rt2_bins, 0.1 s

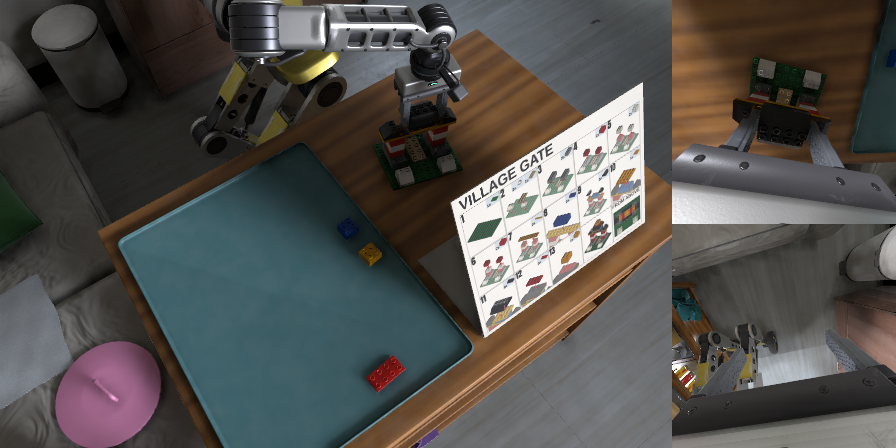R 281 -371 887, 0 0 -100, 0 -100 0, 110. L -115 537 916, 0 0 -100, 96 -28 0, 63. Base. Camera 404 1065 1735, -25 -44 -86, -83 56 -4

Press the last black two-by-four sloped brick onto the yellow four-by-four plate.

0 128 128 128 128 128 128 0 128 128 127 128 128 128 133 128 128 128
